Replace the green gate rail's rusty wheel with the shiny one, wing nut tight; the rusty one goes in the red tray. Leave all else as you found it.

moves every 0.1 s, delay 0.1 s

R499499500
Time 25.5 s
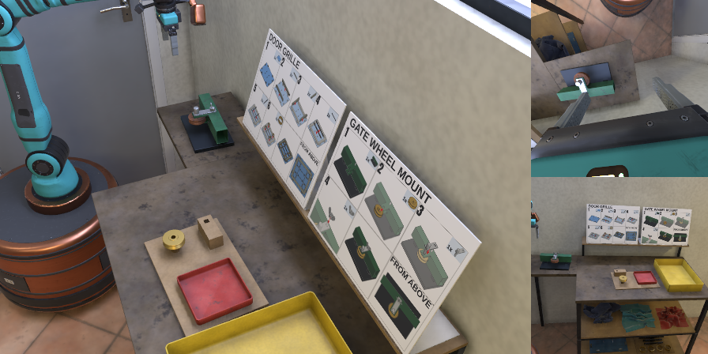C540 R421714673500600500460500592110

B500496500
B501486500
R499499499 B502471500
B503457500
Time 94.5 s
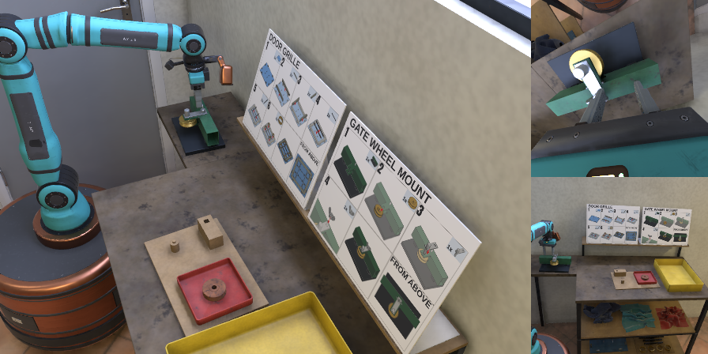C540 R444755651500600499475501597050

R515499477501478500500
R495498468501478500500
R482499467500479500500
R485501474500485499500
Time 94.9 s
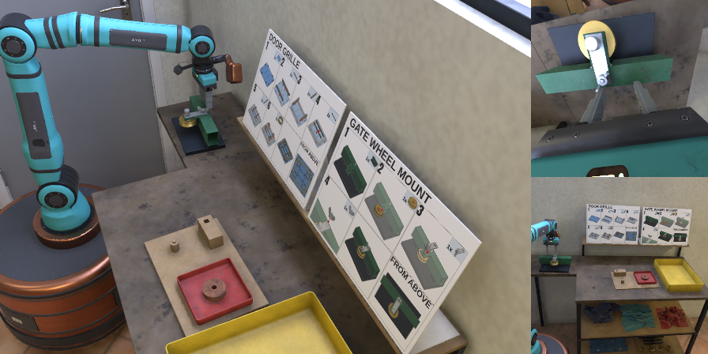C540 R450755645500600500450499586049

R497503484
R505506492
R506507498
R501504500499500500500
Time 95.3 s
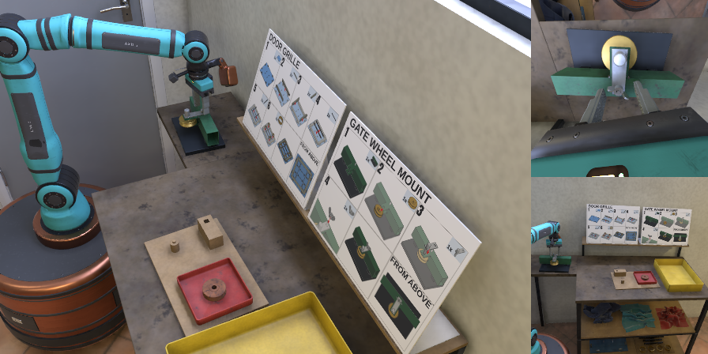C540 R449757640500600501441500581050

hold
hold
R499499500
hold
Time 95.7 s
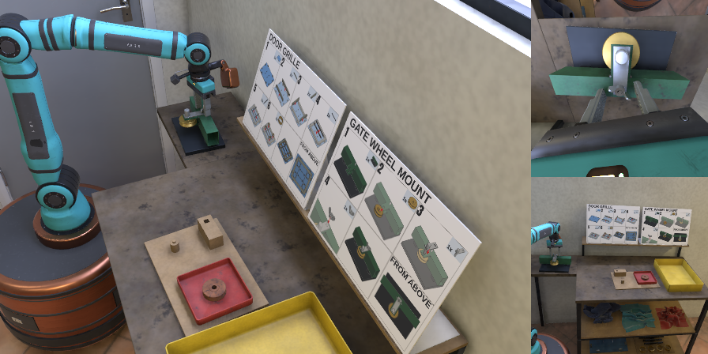C540 R449758640500600500441500581050

hold
R499499500500500500460
R499499500500500500460
R499499500500500500460
R499499500500500500473
hold
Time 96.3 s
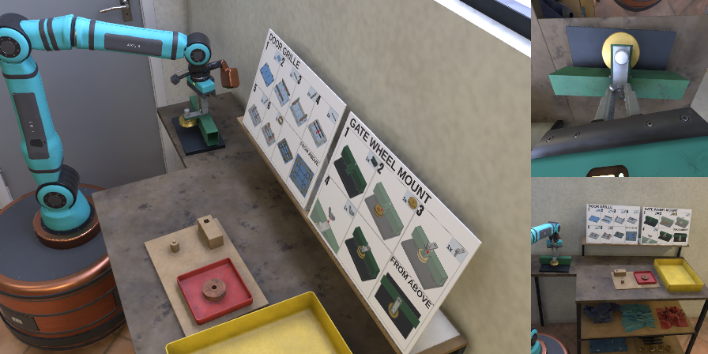C540 R449758640500600500441500581015

hold
R499499500500510500500
R499499500500529500500
R499499500500547500500
R499499500500557500500
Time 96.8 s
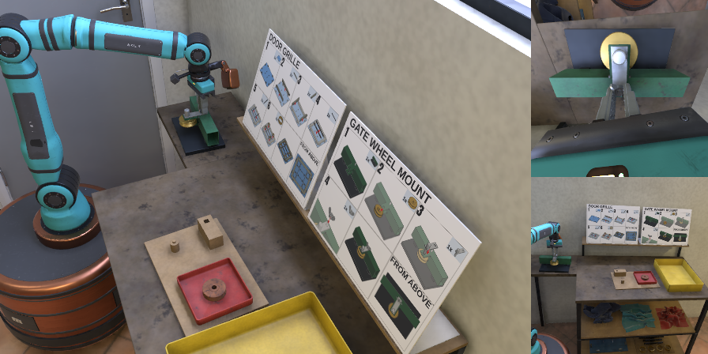C540 R449758640500600500449500586015

R500499499500560500500
R500499499500561500500
R500498499500562500500
R500498499500562499500
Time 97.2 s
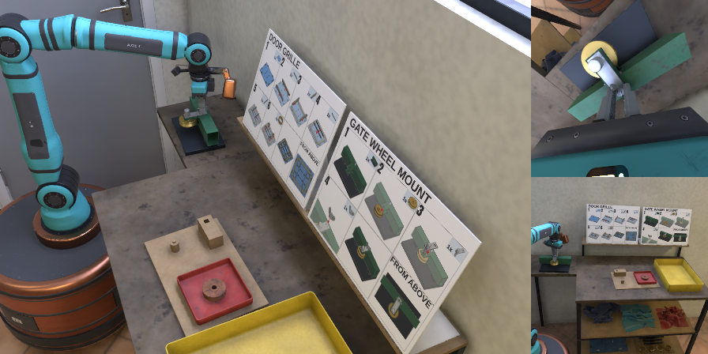C540 R449758640500600500512500599015

R499498499499562499500
R499498499499562500500
R499498499499560500500
R499498499500558500500
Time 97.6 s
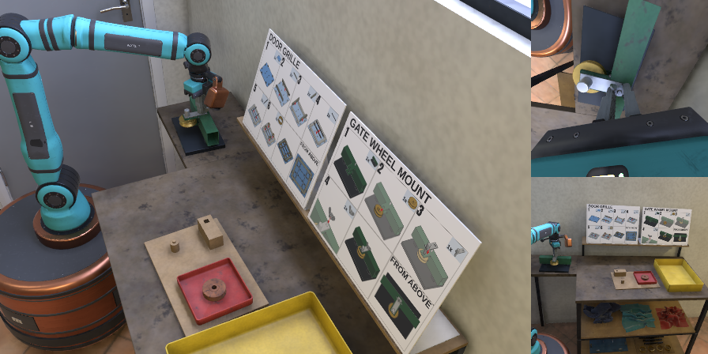C540 R449758640500600500572500569015

R499498500500556500500
R499498500500555500500
R499498500500555500500
R499498499500555500500
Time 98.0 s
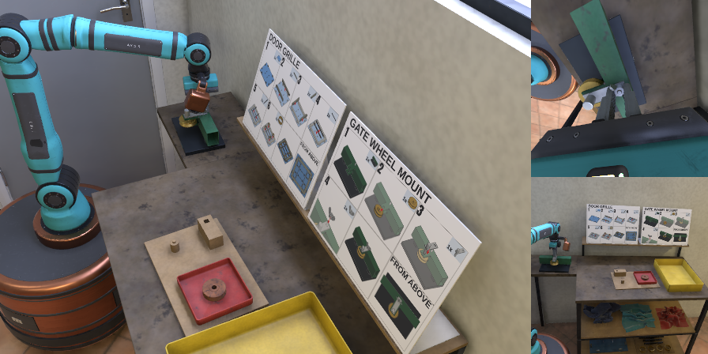C540 R449758640500600500600500507016

R499498499500547500500
R499498499500532500500
hold
hold
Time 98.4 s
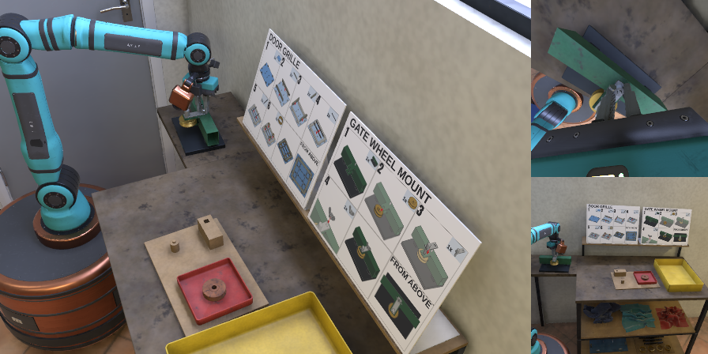C540 R449758640500600500594500466016

hold
hold
R499498500500505500535
hold
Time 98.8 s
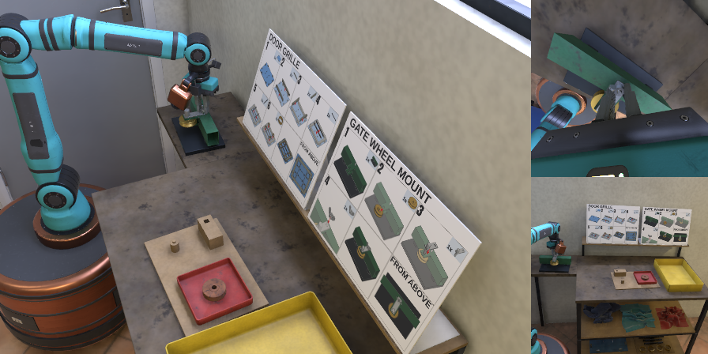C540 R449758640500600500593500462020

R499498500500504500500
hold
R500498500
R499491500
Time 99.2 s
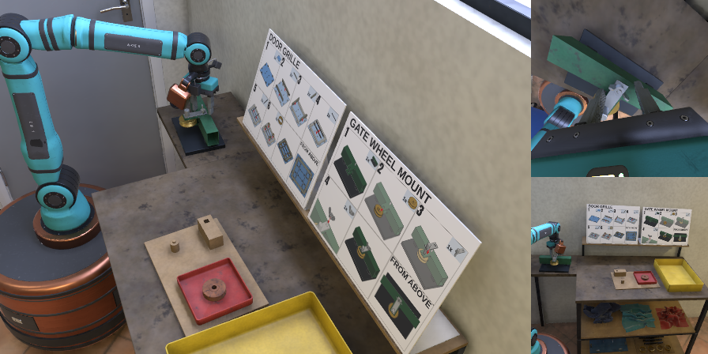C540 R449758640500600500591500459052

R499481500
R499466500
R499453500
R499445500
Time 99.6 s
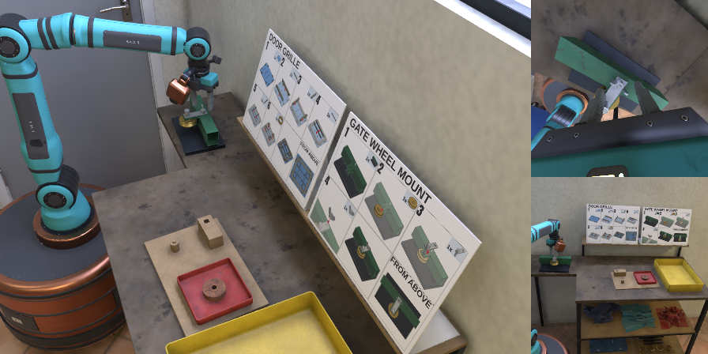C540 R449751640500600500591500459052

R498443500500500500540
R498451500500500500540
R499462500500500500540
R499477500500500500527
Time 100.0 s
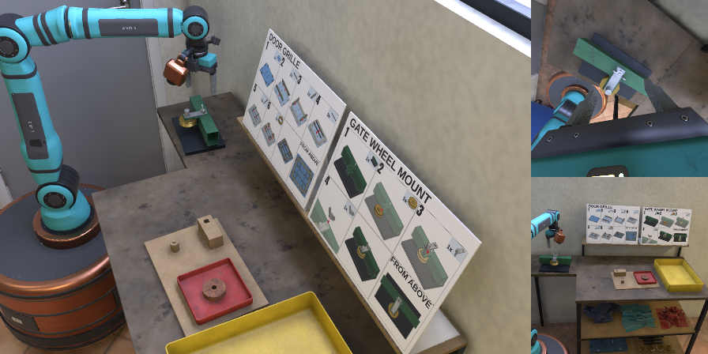C540 R449733640500600500591500459102

R499488500
hold
hold
hold
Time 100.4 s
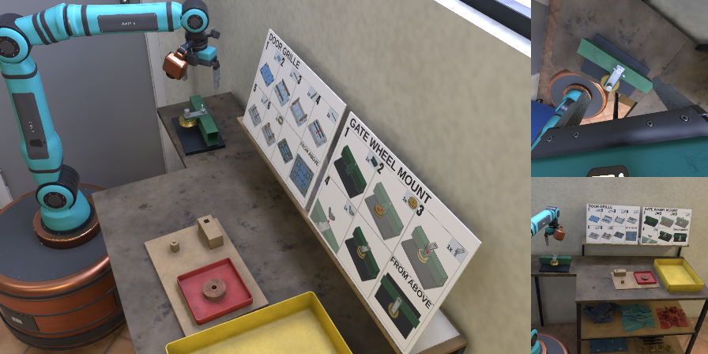C540 R449730640500600500591500459110

hold
hold
hold
hold
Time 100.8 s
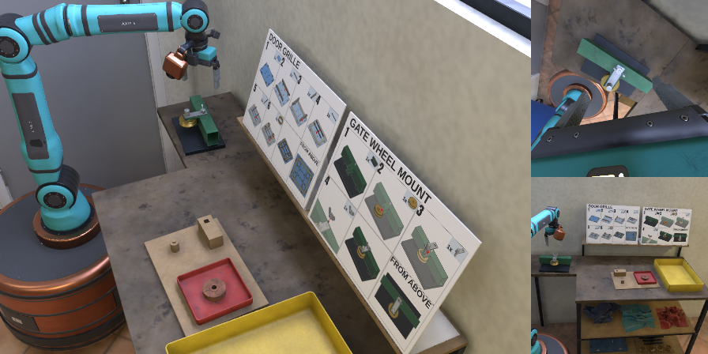C540 R449730640500600500591500459110

hold
hold
hold
hold
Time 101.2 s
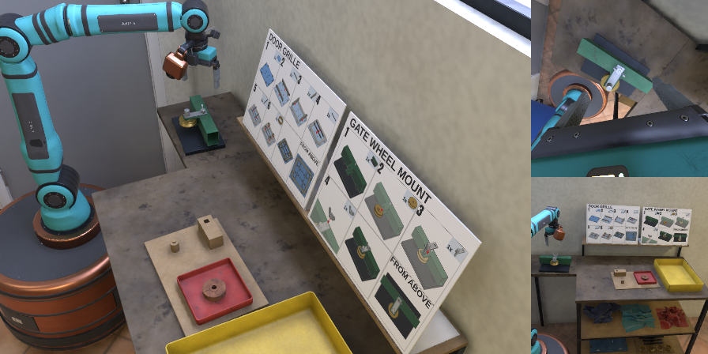C540 R449730640500600500591500459110

done
